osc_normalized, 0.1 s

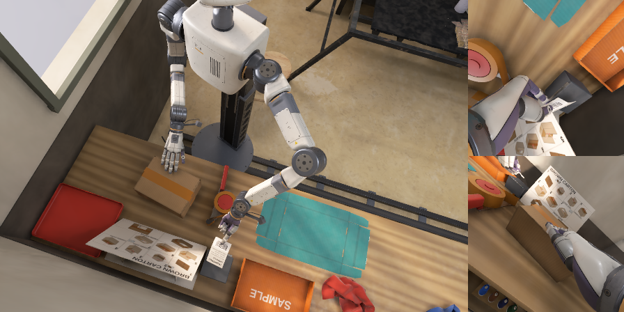R 395 13 875, 26 16 -95, 83 47 31, 28, tips 55 104 74, 26 140 101, 4 154 102, -18 145 98, -40 123 85. L 574 440 930, 95 9 -30, 29 8 95, 0, tips 15 -39 124, 17 -49 125, 6 -44 65, -10 -41 57, -21 -41 52. Base. Camera 708 497 2241, -34 -19 -92, -61 79 6

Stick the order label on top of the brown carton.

[0.000, 0.000, 0.000, 0.000, 0.000, 0.000, 0.41, 0.000, 0.000, 0.000, 0.000, 0.000, 0.000, 0.000, 0.000, 0.000, 0.000, 0.000, 0.000, 0.000, 0.000, 0.000, -0.048, -0.058, 0.077, 0.000, -0.083, -0.155, 1.00, 0.000, 0.000, 0.000, 0.000, 0.000, 0.000, 0.000, -0.006, -0.004, -0.006, -0.005, -0.004, 0.000, 0.000, 0.000, 0.000, 0.000, 0.000]
